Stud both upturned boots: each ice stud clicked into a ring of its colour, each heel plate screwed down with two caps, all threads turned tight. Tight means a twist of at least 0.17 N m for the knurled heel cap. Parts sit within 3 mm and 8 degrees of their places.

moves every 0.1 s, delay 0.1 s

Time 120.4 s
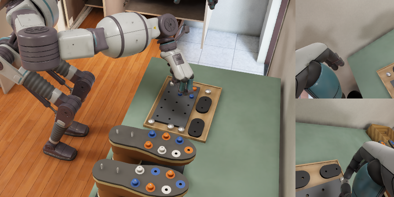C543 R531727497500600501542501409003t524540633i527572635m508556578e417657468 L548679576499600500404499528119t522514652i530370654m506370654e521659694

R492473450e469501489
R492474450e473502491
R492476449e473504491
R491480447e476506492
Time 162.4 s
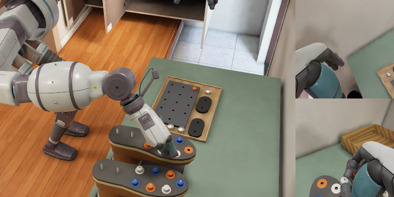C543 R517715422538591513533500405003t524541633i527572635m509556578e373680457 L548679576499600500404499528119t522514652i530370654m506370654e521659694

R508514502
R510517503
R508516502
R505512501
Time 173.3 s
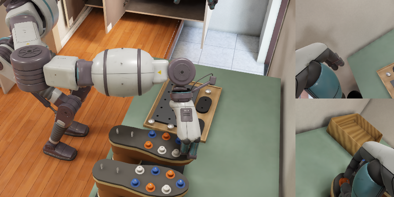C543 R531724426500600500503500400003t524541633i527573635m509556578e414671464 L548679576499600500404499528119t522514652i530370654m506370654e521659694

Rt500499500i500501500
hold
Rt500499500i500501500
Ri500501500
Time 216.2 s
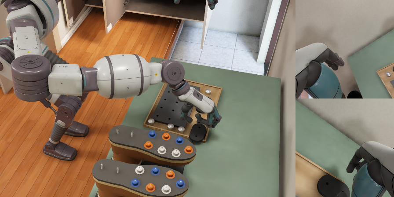C543 R548749476500600491593497464032t524522636i524594638m508555593e412679462 L548679576499600500404499528119t522514652i530370654m506370654e521659694

hold
R499506500t499499502i499501502
R500513500t498498504i499503504
R500519500500500501500t498498504
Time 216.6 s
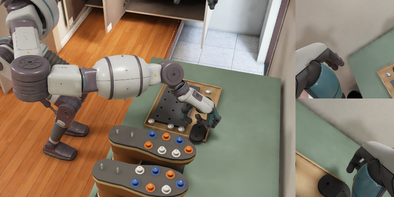C543 R548752476500600491593497464034t523521638i523596640m508555593e412679462 L548679576499600500404499528119t522514652i530370654m506370654e521659694

R500520500
R500518500i500500501
R500513500
R500510500t501500500
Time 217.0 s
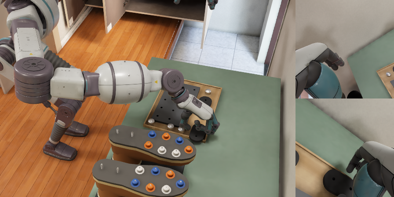C543 R548759476499600491593497464036t522520641i523597642m508555593e413681462 L548679576499600500404499528119t522514652i530370654m506370654e521659694

R500509501e501507500
hold
hold
R499503499
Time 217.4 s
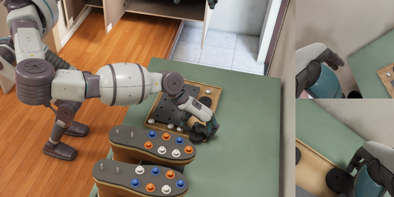C543 R548761476499600491593498464036t523520640i523598643m508555593e414683462 L548679576499600500404499528119t522514652i530370654m506370654e521659694

Rt501501497
Rt501505493
hold
Rt501504496
Rt501503499
hold
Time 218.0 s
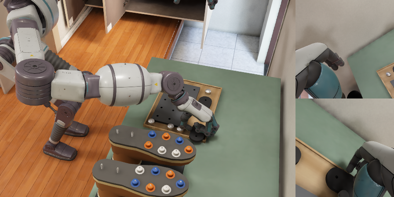C543 R548761476499600491593497464031t524525634i523598643m508555593e413683462 L548679576499600500404499528119t522514652i530370654m506370654e521659694

hold
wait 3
Rt499497502
Rt499499502i500495500m500500499
Rt500501501i501494499m500500497
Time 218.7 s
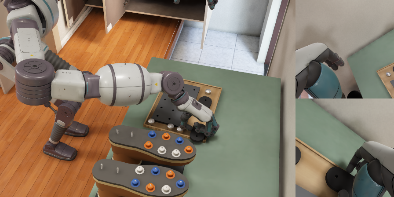C543 R548761476499600491593497464032t524524635i523598643m508555593e413683462 L548679576499600500404499528119t522514652i530370654m506370654e521659694

Rt500502500m500500496
Rm500500496
hold
Rm500500498
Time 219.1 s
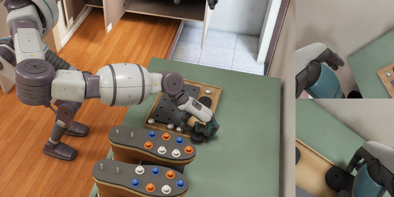C543 R548761476500600491593497464030t524526635i523597642m508555587e413683462 L548679576499600500404499528119t522514652i530370654m506370654e521659694

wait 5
R499501500
R499500500
R499499500
R500498500
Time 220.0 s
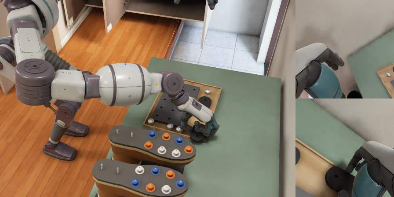C543 R548761476499600491593497464030t524526635i523596642m508555587e413683462 L548679576499600500404499528119t522514652i530370654m506370654e521659694

R500497500i500497500
R500496500
R500495500t500501500
R500493500t500502500i500498500m500500499
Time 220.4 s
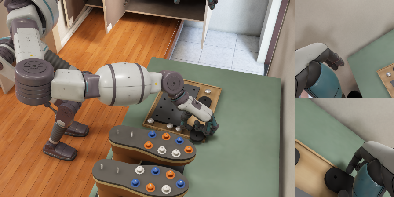C543 R548760476500600491593497464028t524526635i523593642m508555587e413682462 L548679576499600500404499528119t522514652i530370654m506370654e521659694

R500491500i500497499m500500498
R500490500t500502500m500500498
R500490500t500496498i500504498m500500507
R500491500t501500498i501501494
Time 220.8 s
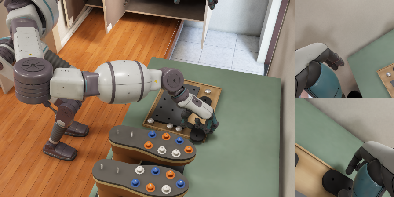C543 R548756476500600491593497464025t524528635i524591641m509555585e413681462 L548679576499600500404499528119t522514652i530370654m506370654e521659694

R500494500i501500494
Ri501497496m500500502
Rt500503500i501497499
Rt500504500i501495500
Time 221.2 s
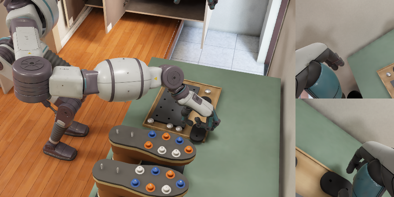C543 R548754476500600491593497464025t525527633i525591635m508555593e412680462 L548679576499600500404499528119t522514652i530370654m506370654e521659694

Ri501495500
Rt500503500i500495500
Ri500495500
Rt500502500i500495500
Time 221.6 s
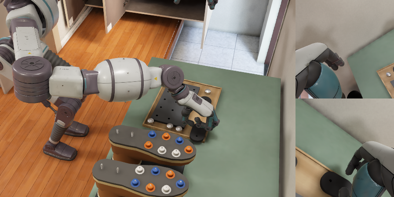C543 R548754476500600491593497464018t524531633i526585635m508554593e412680462 L548679576499600500404499528119t522514652i530370654m506370654e521659694

Rt500502500i501495500
Rt500503500i501495500
Rt500503500i501495500
Rt499503500i500495500
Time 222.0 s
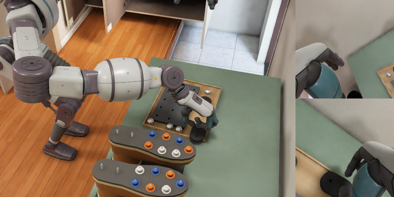C543 R548754476500600491593497464012t525534634i526579635m509554593e412680462 L548679576499600500404499528119t522514652i530370654m506370654e521659694

Rt499503500i500495500
Rt500503500i501495500
Rt500503500i500495500
Rt500504500i500495500
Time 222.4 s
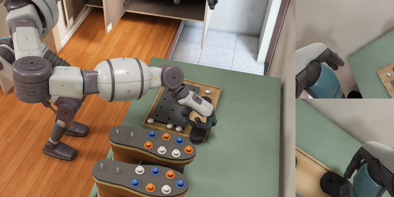C543 R548754476500600491593497464005t524538634i527573636m509554593e412680462 L548679576499600500404499528119t522514652i530370654m506370654e521659694

Rt500504500i500495500
Rt500505500i501495500
Rt500505500
Rt500505500i500497500
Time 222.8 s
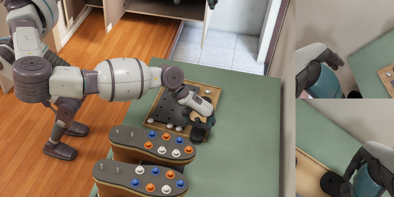C543 R548754476500600491593497464000t524543634i528567636m509554593e412680462 L548679576499600500404499528119t522514652i530370654m506370654e521659694

R500498500t500499500i499507500
R500495500t500494499i498511499
R500489500t500490499i498514499
R500483500t500489500i498513500
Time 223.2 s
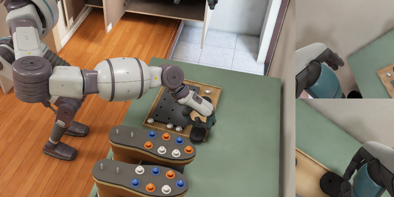C543 R548752476500600491593497464002t524542633i527574635m509554593e412679462 L548679576499600500404499528119t522514652i530370654m506370654e521659694

R499481500t500489501i498512500
R499485500t500489501i498511500
R500491500t500489503i498511503
Rt498489509i498510509
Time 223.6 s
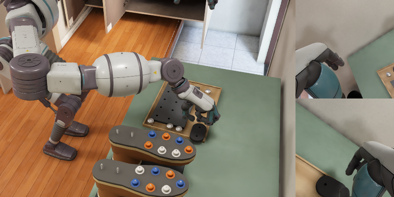C543 R548746476500600491593497464023t524528634i525589635m509554593e411677462 L548679576499600500404499528119t522514652i530370654m506370654e521659694

Rt497493508
R500500500i499504506
Rt499498502
Rt498498502i499502502
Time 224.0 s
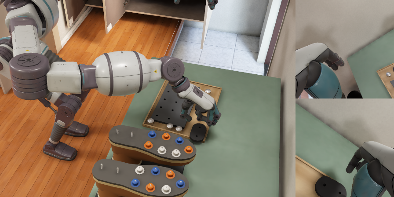C543 R548745476500600491593497464037t521519642i523598645m509554593e411677462 L548679576499600500404499528119t522514652i530370654m506370654e521659694

Rt500494505i499508506
Rt501483509i498519509
Rt501474508i500522507
Rt497477504i501518503
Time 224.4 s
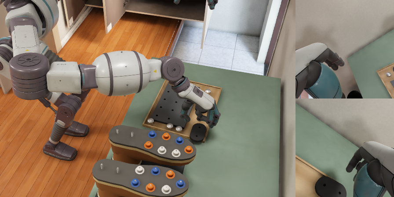C543 R548745476500600491593497464056t521507650i521613653m509554593e411677462 L548679576499600500404499528119t522514652i530370654m506370654e521659694

Rt502485501i501512499
Rt501493499
Ri500503499
hold
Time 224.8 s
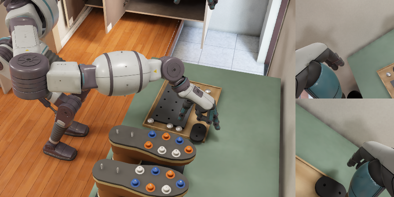C543 R548745476500600491593497464083t522488652i522627654m509554593e411677462 L548679576499600500404499528119t522514652i530370654m506370654e521659694

Rt500499500
hold
hold
Rt500507502i500498501
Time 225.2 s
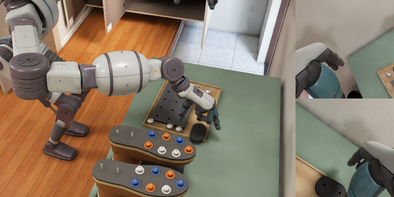C543 R548745476500600491593497464086t522486652i522629653m509554593e411677462 L548679576499600500404499528119t522514652i530370654m506370654e521659694

Rt500511502i500495502
Rt500511501i500492502
Rt500509500i500490501
Rt499509499i499490500
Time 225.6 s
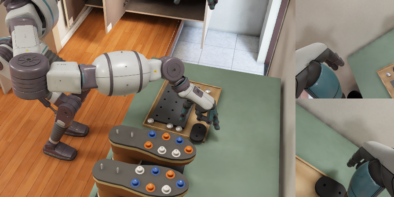C543 R548745476500600491593497464070t522497654i522621655m509554593e411677462 L548679576499600500404499528119t522514652i530370654m506370654e521659694

Rt499510500i499493499
Rt500511500i500493499
Rt500511500i500492500
Rt500510500i500490500
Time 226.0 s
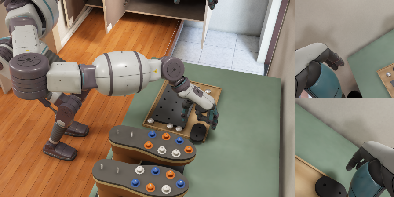C543 R548745476500600491593497464053t521509653i521610655m509554593e411677462 L548679576499600500404499528119t522514652i530370654m506370654e521659694

Rt500503500i500489500
Rt500502500i500496500
Rt500502500i500497500
Rt500498500
